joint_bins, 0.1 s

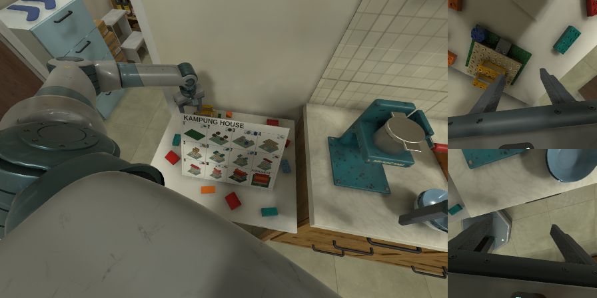R joints 122 65 -136 130 89 -69 61, 442 -359 311, 0 0 -100, 0 -100 0, 128. L joints 49 65 -72 92 61 -71 -82, 552 537 101, 8 16 -98, -92 39 -1, 77. Torso joints 830. Base. Head 34 58. Camera 111 39 800, 43 30 -85, 56 -83 0

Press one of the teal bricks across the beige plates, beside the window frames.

128 128 128 128 128 128 128 255 120 134 133 132 133 131 152 156 128 128 128 128 128 128
